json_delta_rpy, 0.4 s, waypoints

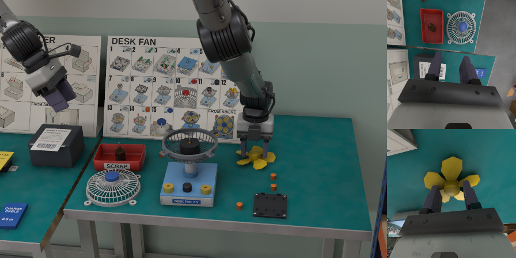R 379 -137 31, 0 0 -100, 71 -70 0, 47. L -55 89 231, 35 -33 -88, -74 -68 -4, 40. Base. Camera -536 -1153 873, 50 71 -49, 81 -59 -3

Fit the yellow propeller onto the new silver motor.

{"right": {"position": {"x": 0.0, "y": 0.0, "z": -4.0}, "grip": 0.07}, "left": {"position": {"x": -0.4, "y": 0.6, "z": -0.3}}, "base": {"forward": 0.1, "left": -0.1, "turn_left": 0.0}}
